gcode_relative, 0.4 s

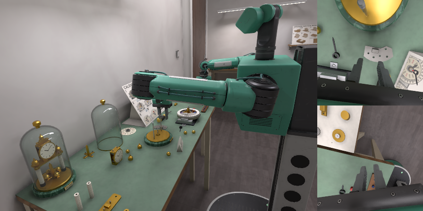R 427 -522 955, 0 0 -100, -91 -42 0, 16. L 561 -18 923, -1 -2 -100, 100 3 -1, 33. Base. Camera 107 936 1383, 42 -84 -34, -90 -43 -7

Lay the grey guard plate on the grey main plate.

T1 G91 G1 X-0.1 Y-0.3 Z-0.1
T2 G91 G1 X9.4 Y11.0 Z-32.2 A0.8 B0.4 C0.1 S33.0
